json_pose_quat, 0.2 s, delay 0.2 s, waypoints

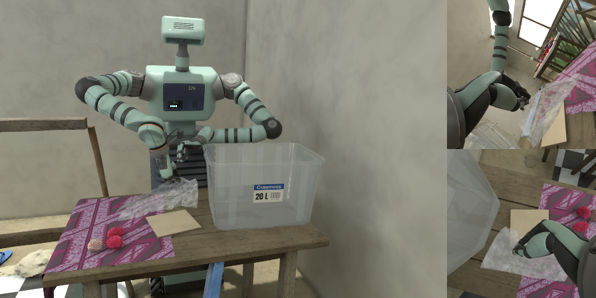R 530 -78 752, -58 54 -62, 63 -19 -76, 0, tips 13 35 105, 14 44 106, 5 37 53. L 380 -49 768, 60 -36 -71, -38 66 -65, 0, tips 11 -38 103, 19 -42 105, 3 -42 105. Camera 1529 -192 1109, -93 26 -24, 26 97 2
{"right": {"position": [0.530, -0.078, 0.752], "rotation": [0.422, -0.764, -0.473, 0.116], "gripper": 0.000, "thumb": [0.013, 0.035, 0.105], "index": [0.014, 0.044, 0.106], "middle": [0.005, 0.037, 0.053]}, "left": {"position": [0.380, -0.049, 0.768], "rotation": [0.246, -0.296, 0.877, -0.287], "gripper": 0.000, "thumb": [0.011, -0.038, 0.103], "index": [0.019, -0.042, 0.105], "middle": [0.003, -0.042, 0.105]}}

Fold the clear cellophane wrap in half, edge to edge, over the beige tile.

{"right": {"position": [0.567, -0.069, 0.720], "rotation": [0.420, -0.775, -0.462, 0.098], "thumb": [0.014, 0.045, 0.101], "index": [0.016, 0.034, 0.102], "middle": [0.005, 0.036, 0.054]}, "left": {"position": [0.381, -0.050, 0.768], "thumb": [0.012, -0.040, 0.103], "index": [0.019, -0.041, 0.105], "middle": [0.003, -0.041, 0.104]}}
